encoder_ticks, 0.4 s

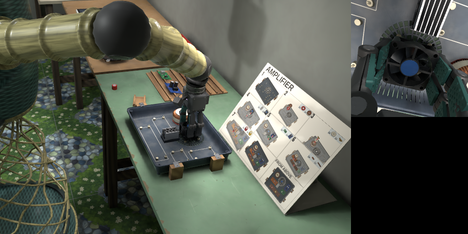R joints 119 41 42 109 104 58 45, 705 -233 49, -1 0 -100, -16 99 0, 59. Torso joints 604. Base. Camera 365 -1292 822, 22 80 -55, 98 -21 8
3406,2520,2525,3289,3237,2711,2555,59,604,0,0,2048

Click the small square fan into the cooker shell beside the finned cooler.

3396,2521,2523,3289,3226,2695,2553,45,604,0,0,2048
